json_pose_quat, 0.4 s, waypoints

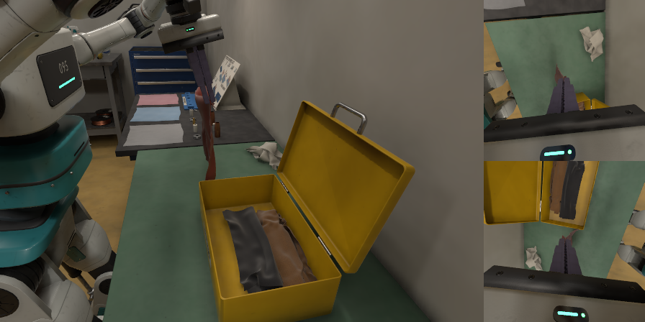R 456 -27 337, 24 1 -97, -97 -4 -24, 3. L 448 202 337, 24 1 -97, 97 3 24, 3. Base. Camera 398 -687 511, 19 87 -46, 98 -20 3
{"right": {"position": [0.456, -0.027, 0.337], "rotation": [0.090, -0.715, 0.688, -0.084], "gripper": 0.003}, "left": {"position": [0.448, 0.202, 0.337], "rotation": [0.084, 0.690, 0.714, 0.088], "gripper": 0.003}, "base": [0.000, 0.000, 0.000]}

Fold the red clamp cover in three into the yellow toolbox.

{"right": {"position": [0.457, -0.028, 0.336], "rotation": [0.085, -0.716, 0.689, -0.081]}, "left": {"position": [0.449, 0.202, 0.336], "rotation": [0.081, 0.690, 0.714, 0.082], "gripper": 0.000}}
